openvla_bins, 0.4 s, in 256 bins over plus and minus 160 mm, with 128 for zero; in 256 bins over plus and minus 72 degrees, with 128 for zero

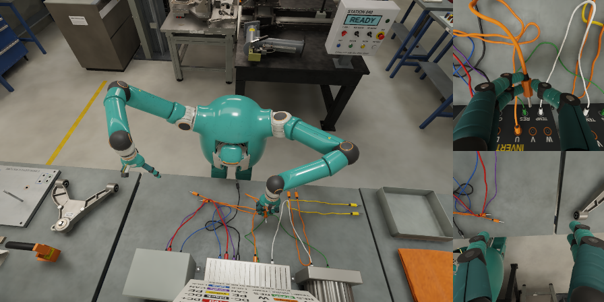R -371 102 956, -1 59 81, -100 -7 4, 126, tips 0 -75 146, 12 74 147, -12 74 147. L 186 288 1032, -3 67 74, 98 15 -10, 8, tips 0 11 145, 12 -15 146, -12 -12 146. Base. Camera 1972, 0 -60 -80

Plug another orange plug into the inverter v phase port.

128 128 128 128 128 128 255 128 128 128 128 128 128 128 128 128 128 128 128 128 128 128 0 128 128 128 128 128 128 128 128 128 132 135 128
